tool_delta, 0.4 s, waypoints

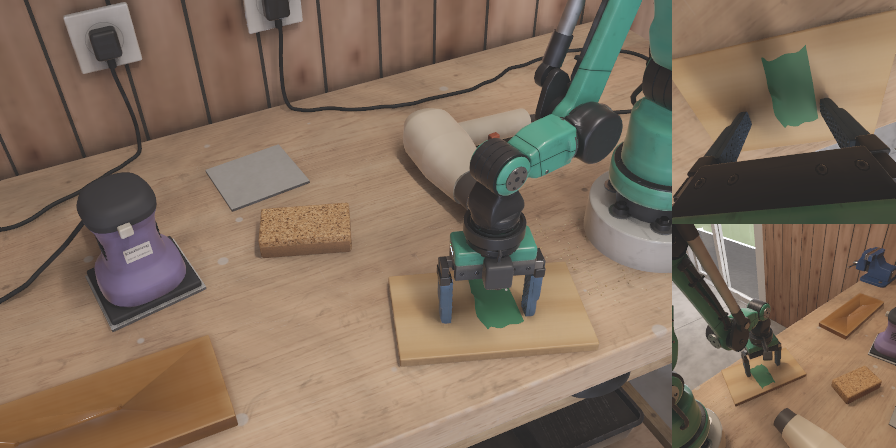R 115 558 506, 0 100 0, 100 0 5, 76. Camera 582, -5 65 76, 100 8 0

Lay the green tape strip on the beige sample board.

R517500502500500484501
